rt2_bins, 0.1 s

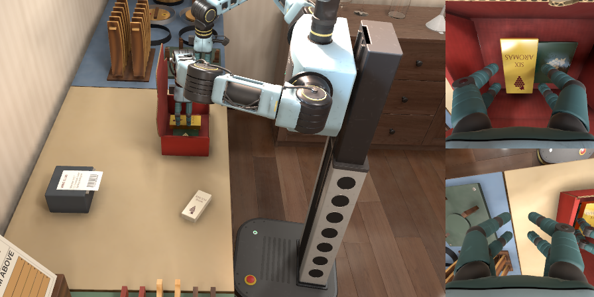R 419 -293 962, 0 -9 -100, -5 99 -9, 26, tips 19 -21 131, 19 21 131, -19 21 131, -19 -21 131. L 450 -90 876, 0 0 -100, -15 99 0, 66, tips 19 41 131, 19 -41 131, -19 -41 131, -19 41 131. Base. Camera 198 1117 1803, 7 -75 -66, -99 -13 5

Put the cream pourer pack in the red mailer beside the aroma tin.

0 128 128 128 128 128 128 196 128 128 128 128 128 128 128 128 128 128 128 128 123 136 140 128 128 133 101 128 128 128 128 128 128 128 128 128 128 128 128 128 128 128
